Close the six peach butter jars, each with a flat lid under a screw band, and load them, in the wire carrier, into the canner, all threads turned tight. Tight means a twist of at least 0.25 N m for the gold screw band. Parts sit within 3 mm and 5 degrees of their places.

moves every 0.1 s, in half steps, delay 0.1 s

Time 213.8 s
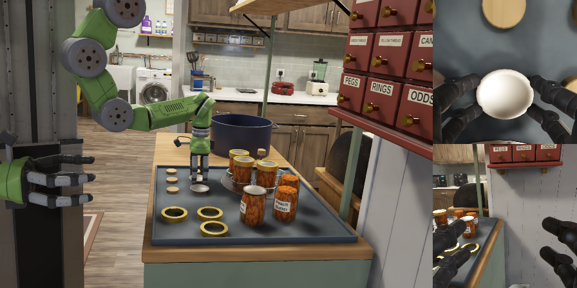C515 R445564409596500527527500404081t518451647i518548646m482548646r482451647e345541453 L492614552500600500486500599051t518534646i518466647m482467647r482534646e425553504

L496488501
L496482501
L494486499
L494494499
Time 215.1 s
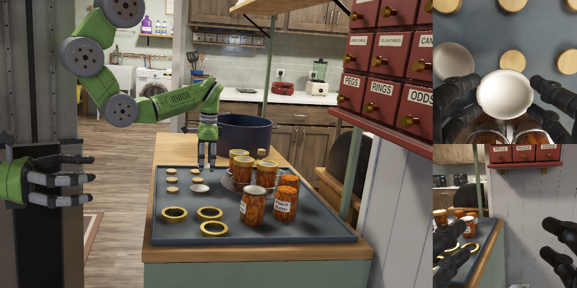C515 R445564409596500527527500404081t518451647i518548646m482548646r482451647e345541453 L502597547500600501491499600051t518534646i518466647m482467647r482534646e432547509

L579442458498506501500
L593468449498506501500
L600484446
L602492447
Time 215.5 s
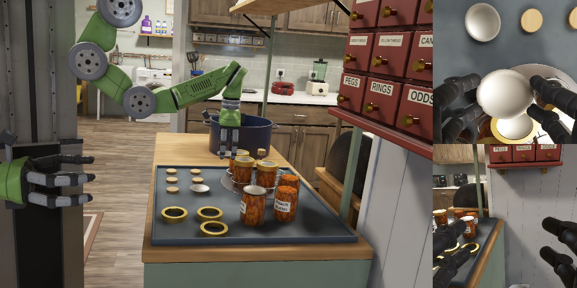C515 R445564409596500527527500404081t518451647i518548646m482548646r482451647e345541453 L518586539499600501495499600051t518534646i518466647m482467647r482534646e444543512

L602494447499498498500
L600492446499496496500
L599492447499494496500e623470505
L596492450500494497500e620458497
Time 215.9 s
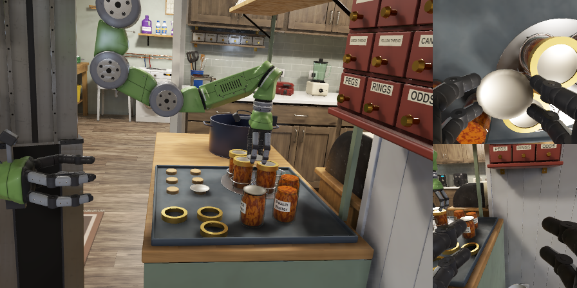C515 R445564409596500527527500404081t518451647i518548646m482548646r482451647e345541454 L545584526499600501494499600051t518534646i518466647m482467647r482534646e469538512

L584492454500492497500
L568494462499492496500
L545496476
L523496487500498497500
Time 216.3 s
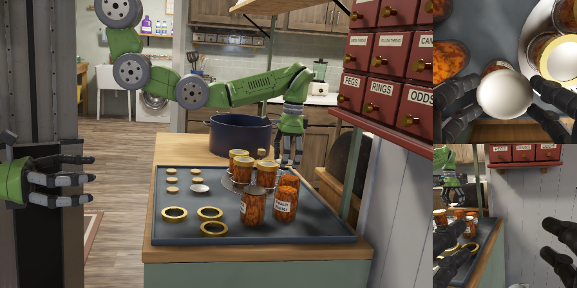C515 R445564409596500527527500404081t518451647i518548646m482548646r482451647e345541454 L563583516499600501489499599051t518534646i518466647m482467647r482534646e483532509

L505498496
hold
L490500503499500498500
hold
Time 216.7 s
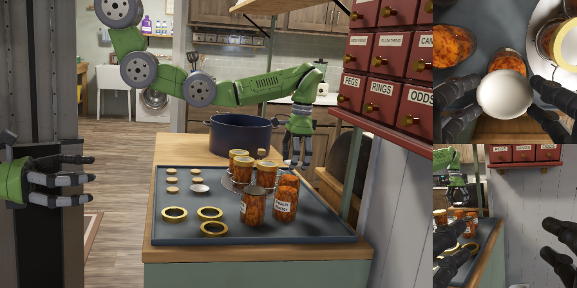C515 R445564409596500527527500404081t518451647i518548646m482548646r482451647e345541454 L566583515499600501488499599051t518534646i518466647m482467647r482534646e485531509

L491502502
L487512503500508497500
L481522505500516497500
L483534504500512500500
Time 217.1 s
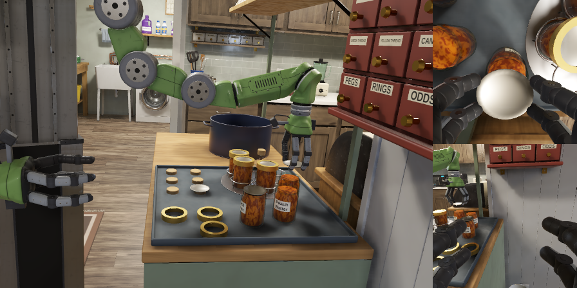C515 R445564409596500527527500404081t518451647i518548646m482548646r482451647e345541454 L565585516501600500492500600051t518534646i518466647m482467647r482534646e483533509

L488540502
L491530502
L493518501
L492510499
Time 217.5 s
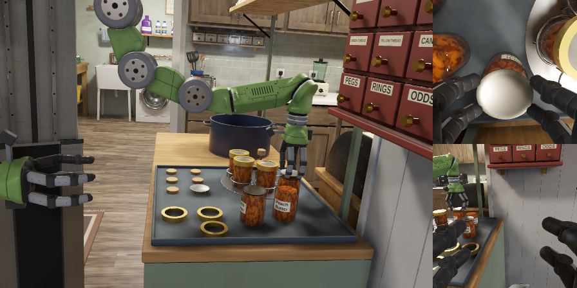C515 R445564409596500527527500404081t518451647i518548646m482548646r482451647e345541454 L564592516500600500495500600051t518534646i518466647m482467647r482534646e482536510

L492506499
L490504500
hold
hold
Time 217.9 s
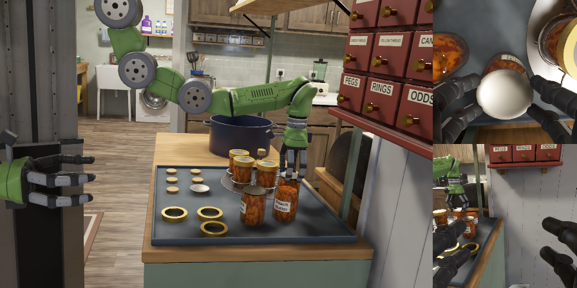C515 R445564409596500527527500404081t518451647i518548646m482548646r482451647e345541454 L564593516500600500495500600051t518534646i518466647m482467647r482534646e482536510

hold
L493502501500502500500t500499500i500501500m500502500r500499500
Lt500500501i500501500m500500501r500500501
Lt500501500i500499500m500499500r500501500
Lt500502500i500498500m500498500r500502500
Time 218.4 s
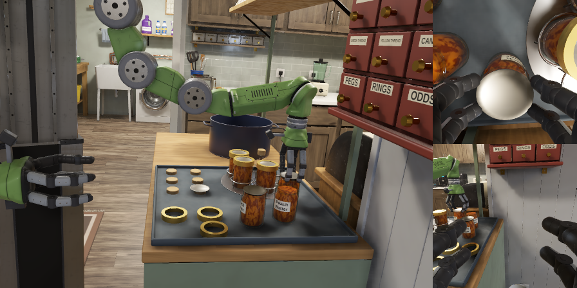C515 R445564409596500527527500404081t518451647i518548646m482548646r482451647e345541454 L564594516500600500496500600053t518535647i518466647m482466647r482534647e482536510

Lt500502499i500497500m500498499r500502499
Lt500503500i500497500m500497500r500503500
Lt500505500i500494500m500493500r500506500
Lt500505500
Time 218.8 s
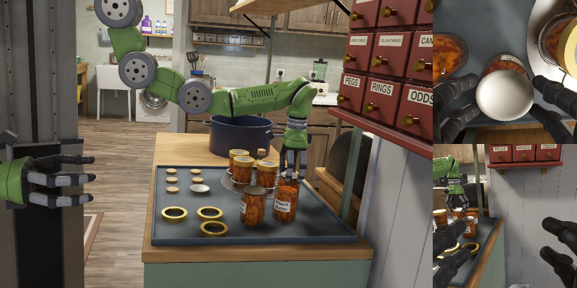C515 R445564409596500527527500404081t518451647i518548646m482548646r482451647e345541454 L565594516500600500496500600058t518537646i518463647m482464647r482537646e482536510

L490498500
hold
L491490502
L491476502
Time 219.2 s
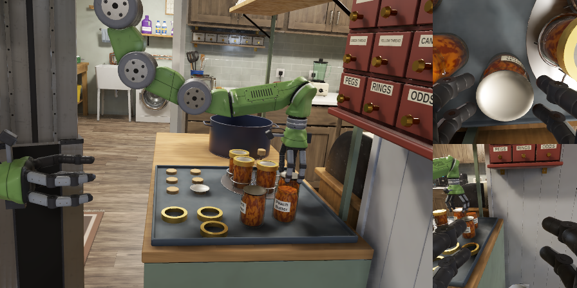C515 R445564409596500527527500404081t518451647i518548646m482548646r482451647e345541454 L564593516500600500496500600066t518541646i518459647m482459647r482541647e482536510

L474462503
L445456509500502500500
L415464516500504500500
L394482520501506502500
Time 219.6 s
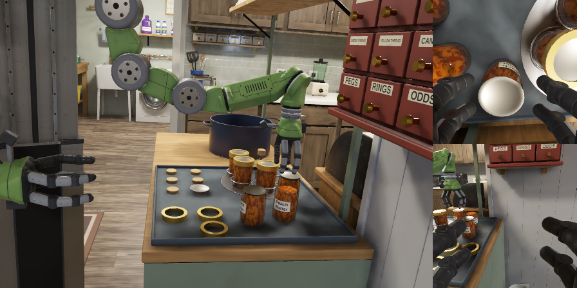C515 R445564409596500527527500404081t518451647i518548646m482548646r482451647e345541454 L555585518502600500497500600066t518541646i518459647m482459647r482541647e473537510

L387498520501506502500
L384506520500506503500
L386506522
L386506522501502504500
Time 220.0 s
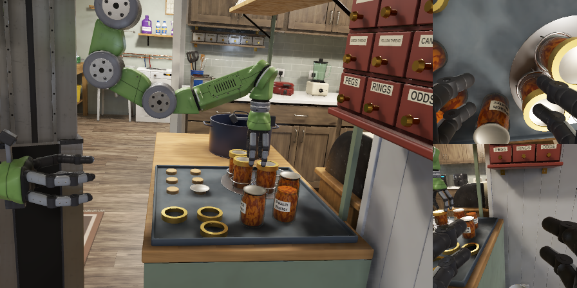C515 R445564409596500527527500404081t518451647i518548646m482548646r482451647e345541454 L534584522502600500501500600066t518541646i518459647m482459647r482541647e457541510

L389514519
L392530519
L400552517500498503500
L413572514
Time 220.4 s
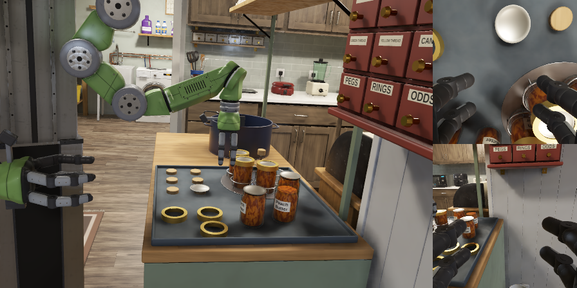C515 R445564409596500527527500404081t518451647i518548646m482548646r482451647e345541454 L512588526501600500501500600066t518541646i518459647m482459647r482541647e436544508

L428578513501496502500
L439570511501496502500
L451554507
L466536502500498500500
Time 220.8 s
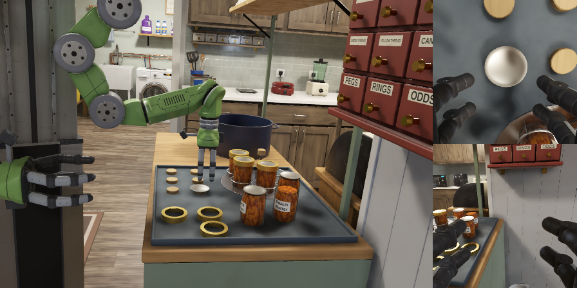C515 R445564409596500527527500404081t518451647i518548646m482548646r482451647e345541454 L498603529500600500499500600066t518541646i518459647m482459647r482541647e421550505

L478520502
hold
hold
hold
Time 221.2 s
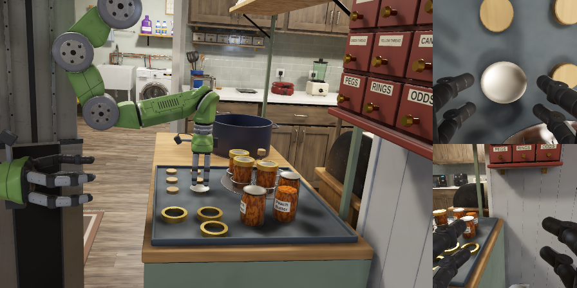C515 R445564409596500527527500404081t518451647i518548646m482548646r482451647e345541454 L495606530501600500498500600066t518541646i518459647m482459647r482541647e417552503

L496528498500498500500
L493550498
L493542498
L494522499500500500500
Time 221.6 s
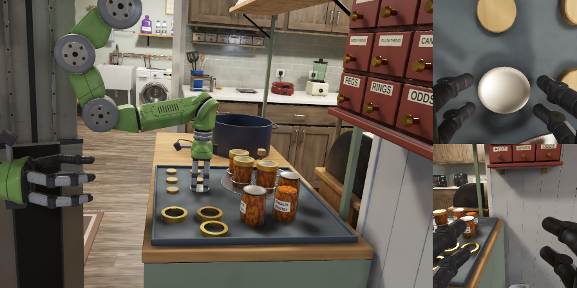C515 R445564409596500527527500404081t518451647i518548646m482548646r482451647e345541454 L495613529500600500497500600066t518541646i518459647m482459647r482541647e417553503

L496510498
L496506498
hold
L494502499
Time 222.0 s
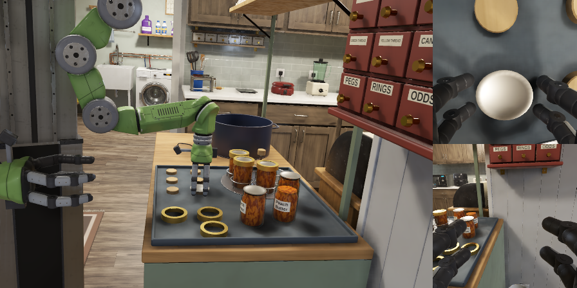C515 R445564409596500527527500404081t518451647i518548646m482548646r482451647e345541454 L495614529500600500497500600066t518541646i518459647m482459647r482541647e417554503

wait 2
Lt500497501i500503500m500503500r500497500
Lt500491501i500508500m500508500r500492500
Lt500488500i500512500m500512500r500488500
Lt500496500i500503500m500504500r500497500
Lt500497499i500505499m500505499r500495499
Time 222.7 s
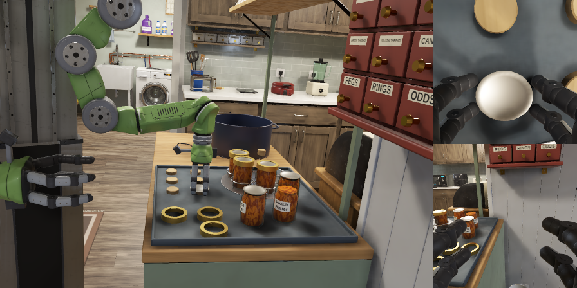C515 R445564409596500527527500404081t518451647i518548646m482548646r482451647e345541454 L495614529500600500497500600053t518534647i518465647m482465647r482535647e417554503

hold
Lt500496499i500505499m500505499r500495499
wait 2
L496498498
L496492498
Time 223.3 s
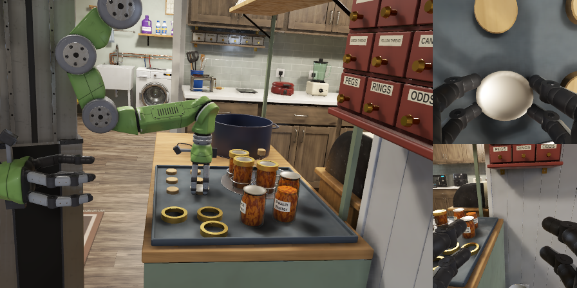C515 R445564409596500527527500404081t518451647i518548646m482548646r482451647e345541454 L495614529500600500497500600050t518533646i518467646m482466647r482534646e417554503

L496484498
L496482498
L497488500
L496498501
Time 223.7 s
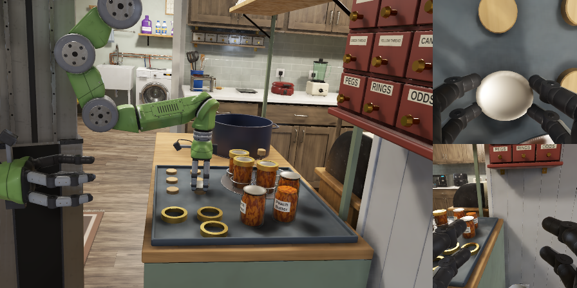C515 R445564409596500527527500404081t518451647i518548646m482548646r482451647e345541454 L495611529500600500497500600050t518533646i518467646m482466647r482534646e417553503

hold
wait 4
L495502497
hold
hold
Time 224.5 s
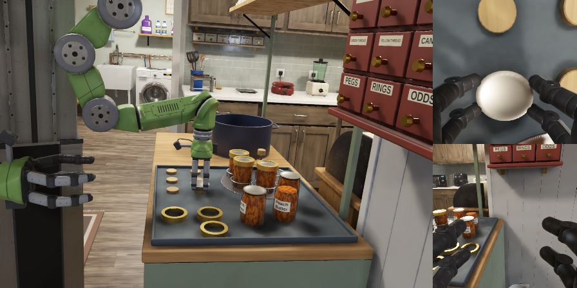C515 R445564409596500527527500404081t518451647i518548646m482548646r482451647e345541454 L495611529500600500497500600050t518533646i518467646m482466647r482534646e417553503

hold
L506492492500502500500
L523482484500504500500
L549468468500506500500
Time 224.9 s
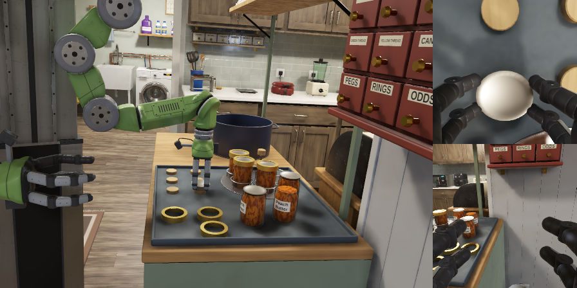C515 R445564409596500527527500404081t518451647i518548646m482548646r482451647e345541454 L497609528500600500498500600050t518533646i518467646m482466647r482534646e419553504

L571458454500508500500
Re499500498 L585452446500508500500e616484521
L588448443500506500500
L587448442
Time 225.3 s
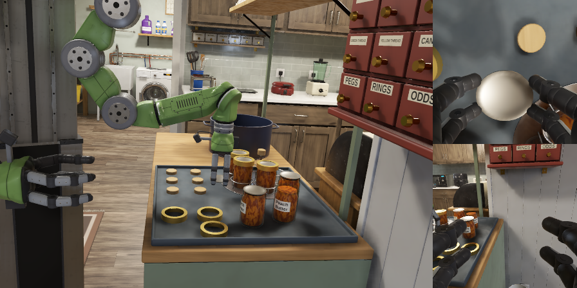C515 R445564409596500527527500404081t518451647i518548646m482548646r482451647e345541454 L515598517499600501504499600050t518533646i518467646m482466647r482534646e436549507

L587448442
L588448443499498498500
L588454443499496498500
L591464441499494498500
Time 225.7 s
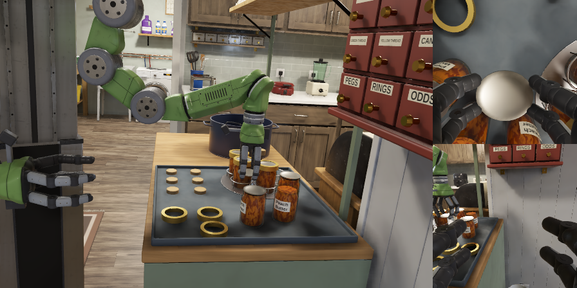C515 R445564409596500527527500404081t518451647i518548646m482548646r482451647e345541454 L536588504499600501502499600050t518533646i518467646m482466647r482534646e457543505

L591476441500494497500
L580482449500494497500
L565486459497492497500
L541490471497494497500
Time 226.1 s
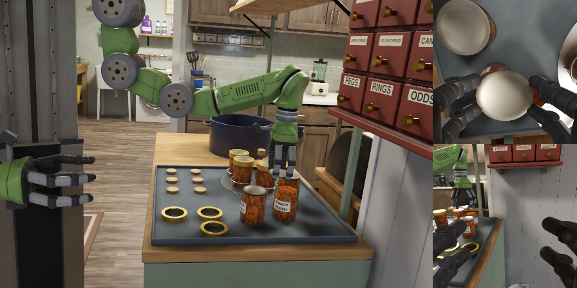C515 R445564409596500527527500404081t518451647i518548646m482548646r482451647e345541454 L555584492499600501497499600050t518533646i518467646m482466647r482534646e476536500

L521492485
L503496495
hold
hold
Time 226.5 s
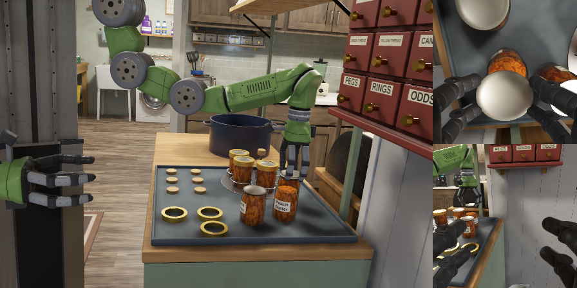C515 R445564409596500527527500404081t518451647i518548646m482548646r482451647e345541454 L559583490499600500496500600050t518533646i518467646m482466647r482534646e479535499

hold
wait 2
L493500504
L494498505
hold
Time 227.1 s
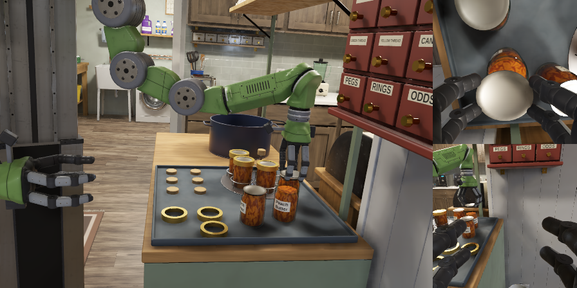C515 R445564409596500527527500404081t518451647i518548646m482548646r482451647e345541454 L559583490500600500496500600050t518533646i518467646m482466647r482534646e479535499

hold
hold
L487512503
L484524506502498499500
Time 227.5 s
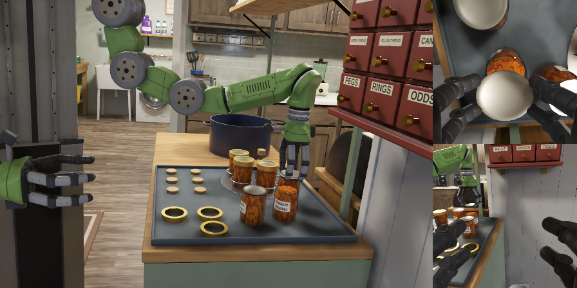C515 R445564409596500527527500404081t518451647i518548646m482548646r482451647e345541454 L559583491500600500496500600050t518533646i518467646m482466647r482534646e479535499

L485538504
L490544500500500500500
L493532501
L494518502
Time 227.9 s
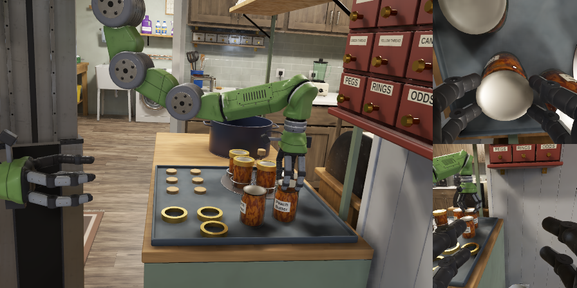C515 R445564409596500527527500404081t518451647i518548646m482548646r482451647e345541454 L558592491500600500495500600050t518533646i518467646m482466647r482534646e477539499

L493510501
L493506501
L491506502
hold
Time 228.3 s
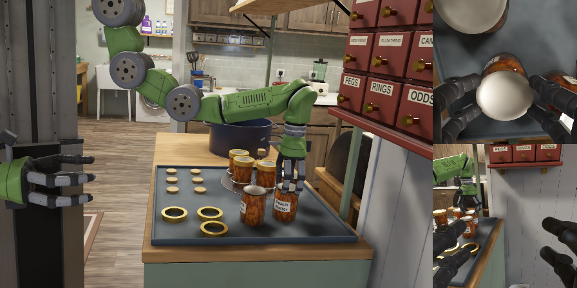C515 R445564409596500527527500404081t518451647i518548646m482548646r482451647e345541454 L558593491500600500495500600049t518532646i518467646m482466647r482533646e477540500

hold
L494502502
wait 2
Lt500499500i500502500m500502500r500498500
Lt500501500i500501500m500501500r500500501
Li500499500m500499500r500501500
Lt500502500i500498500m500498500r500502500
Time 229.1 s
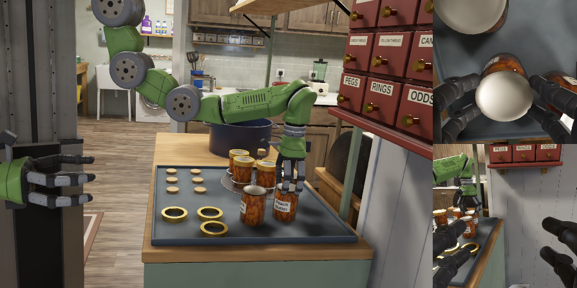C515 R445564409596500527527500404081t518451647i518548646m482548646r482451647e345541454 L558594491500600500495500600051t518533646i518466646m482466647r482534647e477540500

Lt500502500i500497500m500497500r500502500
Lt500503500i500497500m500497500r500503500
Lt500507500i500494500m500494500r500506500
hold
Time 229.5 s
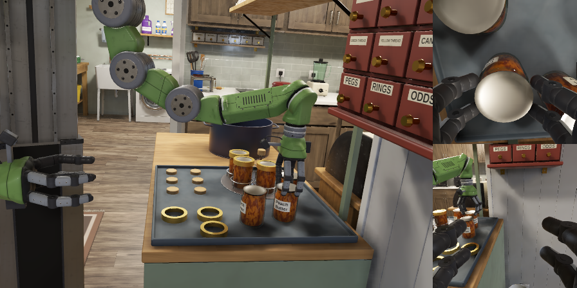C515 R445564409596500527527500404081t518451647i518548646m482548646r482451647e345541454 L558594491500600500495500600055t518535646i518464646m482463647r482536647e477540500

hold
Lr500502500
L493490501
L493476501r500501500
